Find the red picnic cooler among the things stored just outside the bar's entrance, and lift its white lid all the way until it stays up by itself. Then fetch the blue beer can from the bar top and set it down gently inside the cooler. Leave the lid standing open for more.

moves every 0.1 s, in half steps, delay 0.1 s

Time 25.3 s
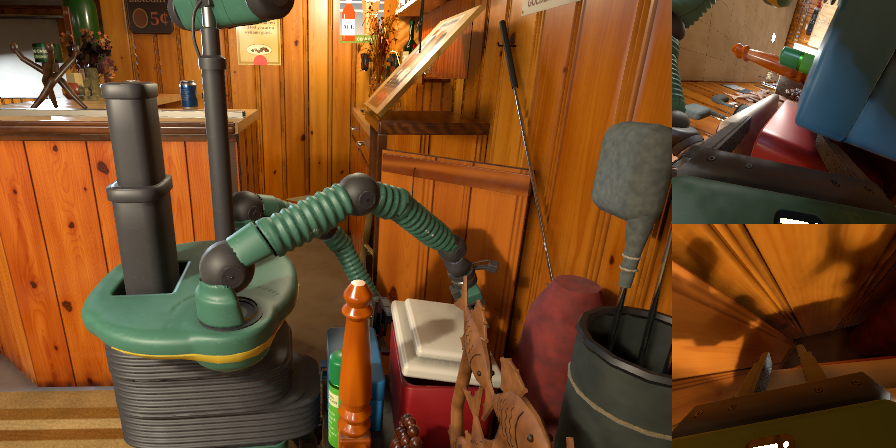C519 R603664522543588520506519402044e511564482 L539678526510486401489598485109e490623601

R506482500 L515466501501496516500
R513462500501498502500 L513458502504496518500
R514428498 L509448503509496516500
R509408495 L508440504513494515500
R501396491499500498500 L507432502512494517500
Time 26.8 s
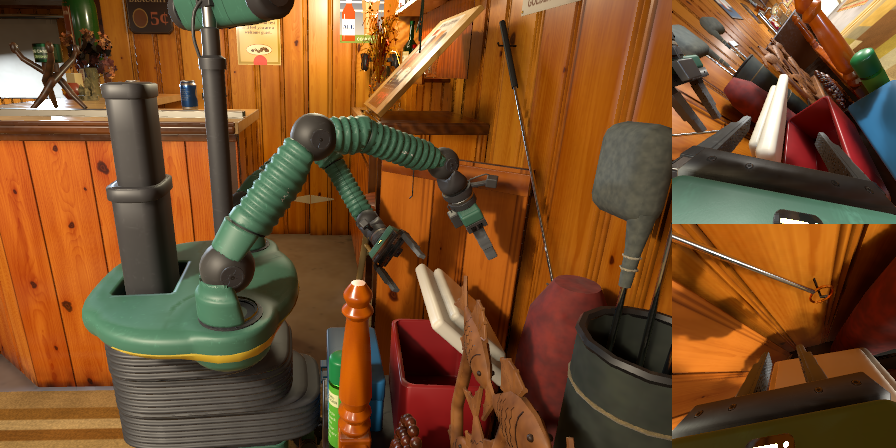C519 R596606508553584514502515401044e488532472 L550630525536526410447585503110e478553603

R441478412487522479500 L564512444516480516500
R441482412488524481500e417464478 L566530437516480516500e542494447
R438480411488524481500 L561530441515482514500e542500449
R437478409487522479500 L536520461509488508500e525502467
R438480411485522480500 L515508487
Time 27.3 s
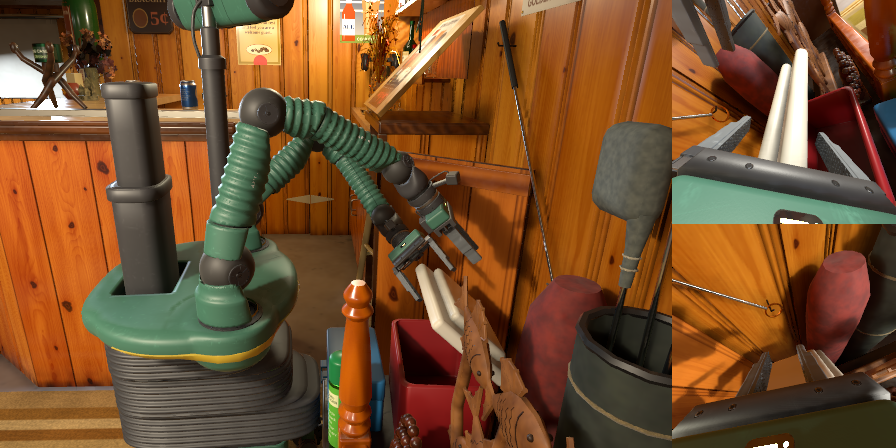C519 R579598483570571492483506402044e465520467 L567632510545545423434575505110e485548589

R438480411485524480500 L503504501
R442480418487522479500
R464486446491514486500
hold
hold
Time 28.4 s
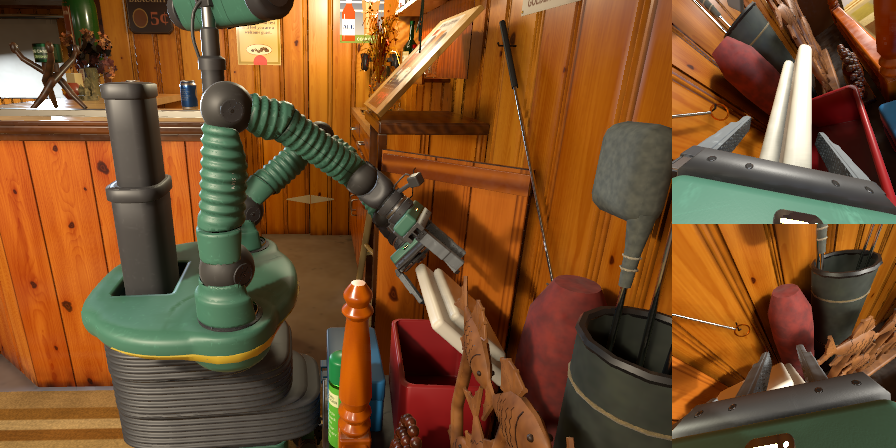C519 R566594464577558474468500405044e450517455 L568632510546545424434575504110e487548588

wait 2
L497502499500500500460
L497502499500500500460
L497502499500500500460
L497500499500500500460
L499500498500500500460
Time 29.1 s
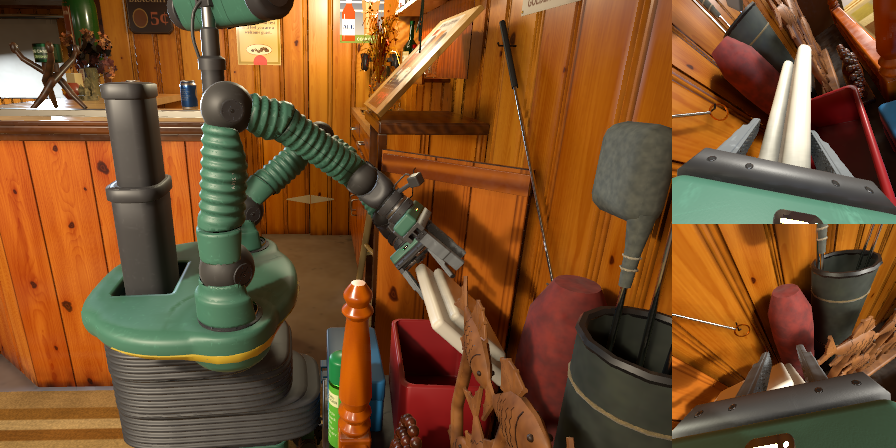C519 R566594464577558474468500405044e450517455 L568632509546545424434575504073e487548588

L499500498502500499460
L499502498502500499490
L499502498502500499490
L499502498502500499490
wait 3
L508496499504498505500
L523488499510494518500
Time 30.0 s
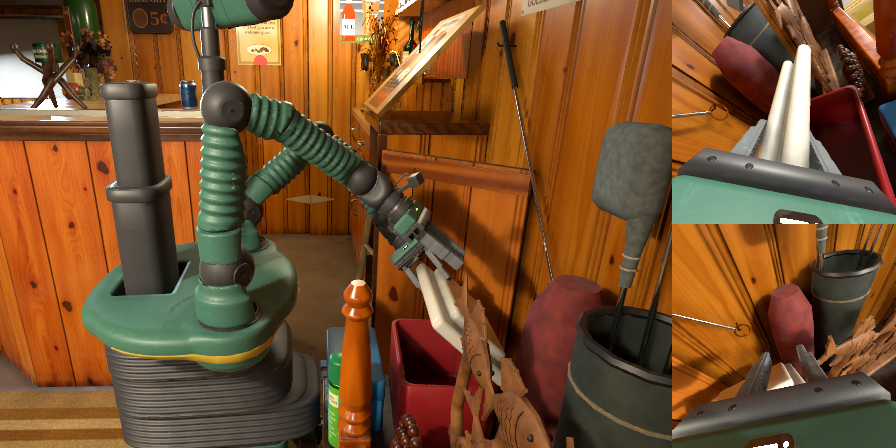C519 R566593464577558474468500405044e451517455 L568632509546545424433574504060e487548588

L538482501515488527500
L544482501519486527500
L546484500521488527500
L546486500521488527500
L546488500523490526500
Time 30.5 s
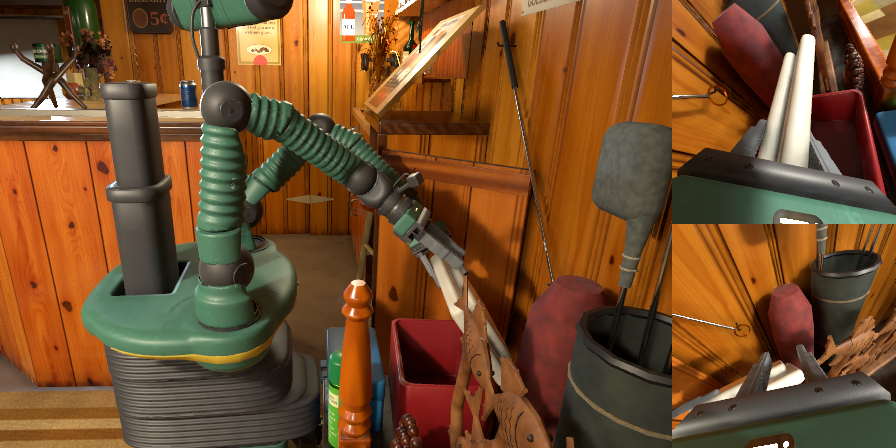C519 R566593464577558474468500405044e451517455 L578627510538563432417555505060e488541570

L546492500523490526500
L546494498522492524500
L548496499524494524500
L544498499521496521500
L533500498515496514500
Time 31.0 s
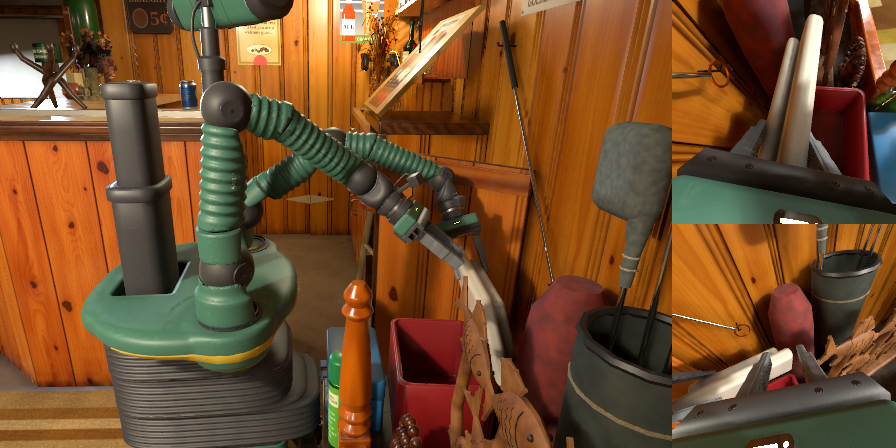C519 R566593464577558474468500405044e450517455 L590624510522582447405529506060e497548553

L520502498511498507500
L512502498506498506500
L505502496
hold
hold
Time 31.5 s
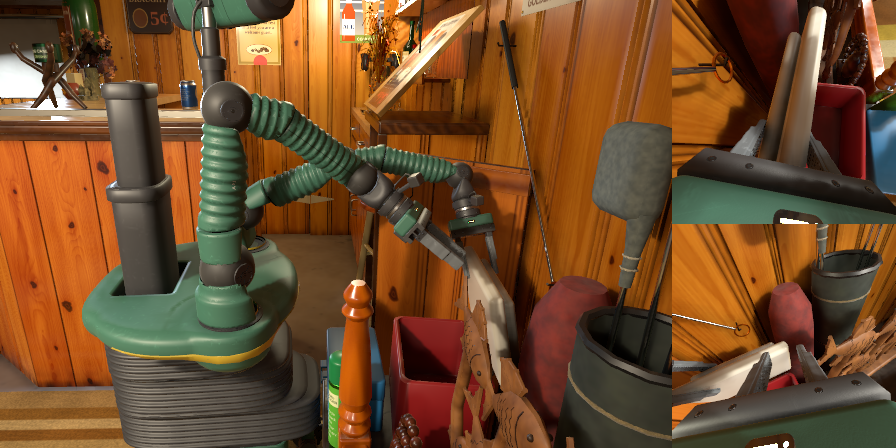C519 R566594464577558474468500405044e450517455 L594624510517586451403523507060e505561549

hold
hold
L497502499503496503540
L497502497503496503540
L497500497504498501540
L497502499503498501533
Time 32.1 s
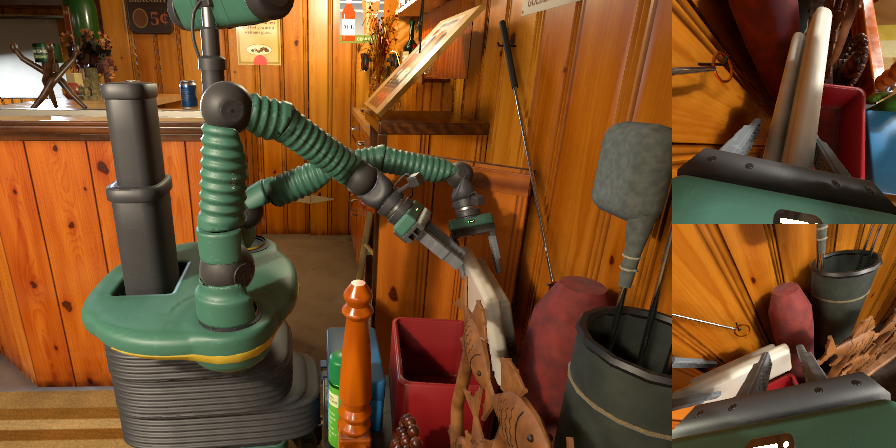C519 R566593464577558474468500405044e450517455 L594624510516586452403522507084e505561549

R498502501
hold
L487478500499500496500
L469440501498500492500
L453410504495500491500
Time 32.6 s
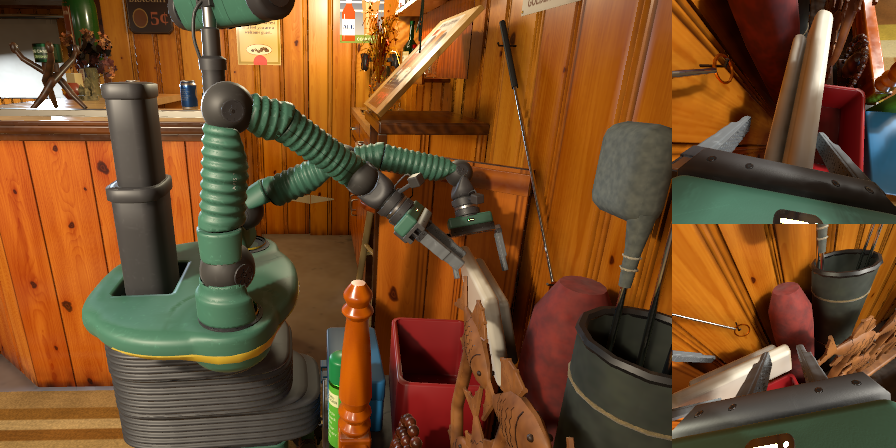C519 R566594464577558474468500405044e450517455 L593621510518586452403523506110e504559548

L447404511493498492500
L447416525492490494500
L445436545487478500500
L445452559482472504500
L449462564480470504500
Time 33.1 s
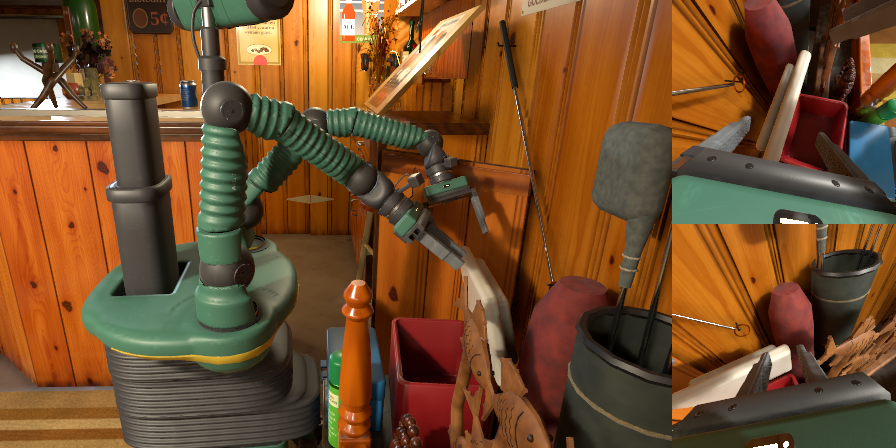C519 R566594464577558474468500405044e451517455 L580600517528581448404528493110e485535553

L452466566481468506500
L452466566481468506500
L452466566483468505500
L452468566483468505500
L452468566481468506500
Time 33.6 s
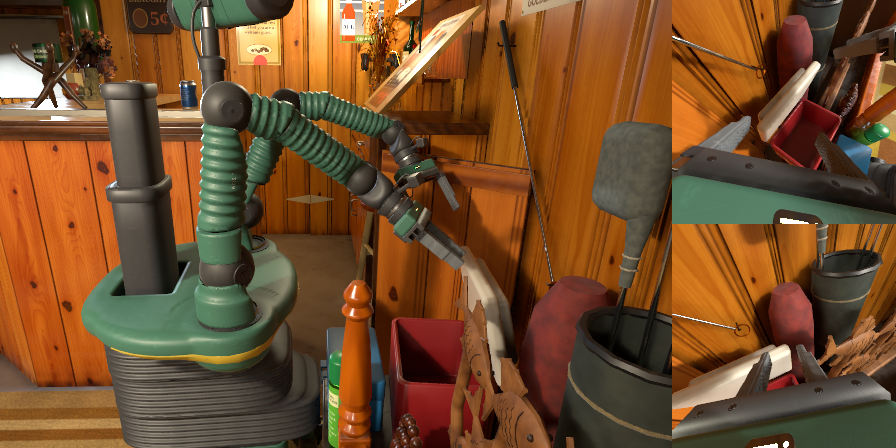C519 R566594464577558474468500405044e451517455 L567590534541572445411521461110e466524558

L452468568481468506500
L454468567483468505500
L454468565483468505500
L452468566483468505500
L452468566480468504500
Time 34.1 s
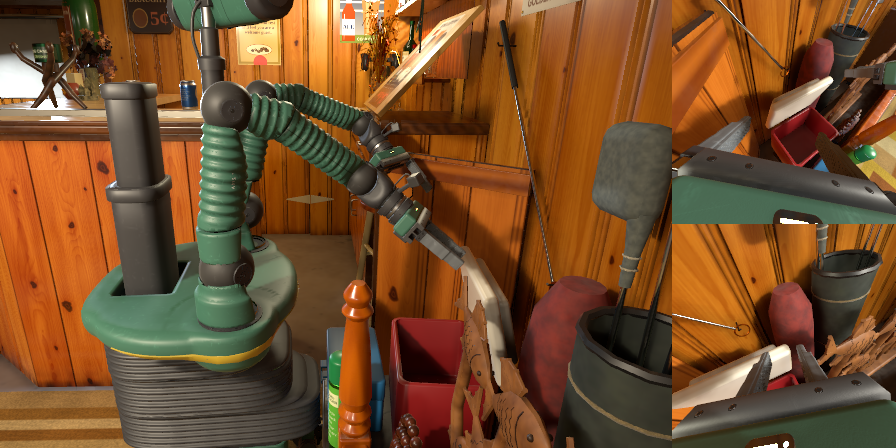C519 R566594464577558474468500405044e451517455 L556582551554566447424510435110e449519558

L462474552484476503500
L481488525
hold
hold
hold
